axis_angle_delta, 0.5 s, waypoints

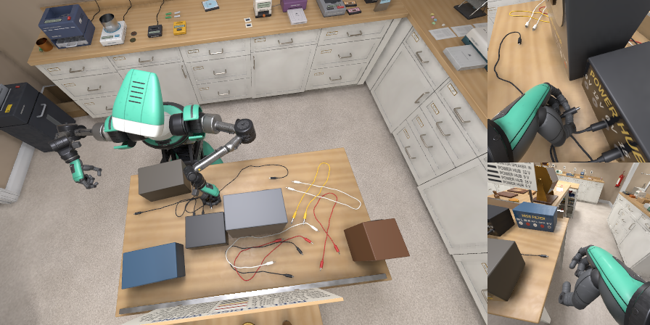R 388 -258 161, 8 47 -88, 99 -15 1, 17, tips 17 24 106, 17 69 108, 6 44 75, -10 40 66, -22 39 60. L 539 250 28, 48 -25 -84, 2 -96 29, 1, tips 18 -35 106, 18 -57 108, 7 -45 62, -10 -43 56, -22 -42 51. Base. Camera 835 443 1110, -43 0 -90, 11 99 -5

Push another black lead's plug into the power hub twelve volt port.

right position: 10.2 15.9 0.0; rotation: -0.19 -0.01 0.98 19.0; gripper: 1.7; thumb: 0.0 0.0 0.0; index: 0.0 0.0 0.0; middle: 0.0 0.0 0.0; ring: 0.0 0.0 0.0; little: 0.0 0.0 0.0
left position: 0.0 0.0 0.0; rotation: -0.72 0.53 -0.45 0.1; gripper: 0.0; thumb: 0.4 -2.3 -1.5; index: 0.6 2.3 -1.8; middle: 0.0 0.0 0.0; ring: 0.0 0.0 0.0; little: 0.1 0.0 0.0
base: 0.0 0.0 0.0
